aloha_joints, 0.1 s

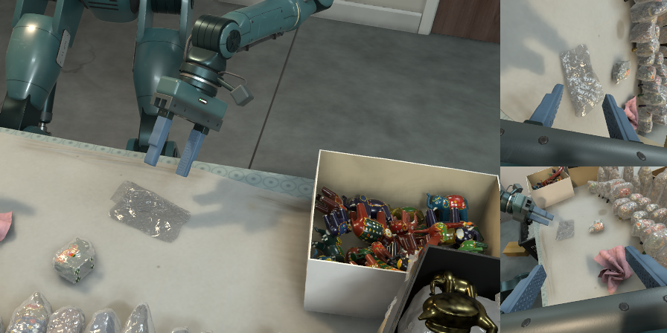R joints 17 32 -14 115 -101 73 -40, 447 -104 202, 27 82 -50, 95 -31 1, 110. L joints -14 39 -10 126 -153 55 75, 414 238 66, 67 -24 -71, 45 -63 63, 55. Torso joints 192. Camera 1125 401 699, -75 -4 -66, -11 99 6
[-0.248, 0.687, -0.167, 2.207, -2.672, 0.967, 1.308, 0.50, 0.304, 0.556, -0.238, 2.007, -1.761, 1.276, -0.693, 1.00, 0.192]

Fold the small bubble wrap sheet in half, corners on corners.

[-0.130, 0.847, -0.313, 2.189, -2.633, 0.941, 1.039, 0.57, 0.303, 0.556, -0.239, 2.006, -1.761, 1.275, -0.694, 1.00, 0.192]
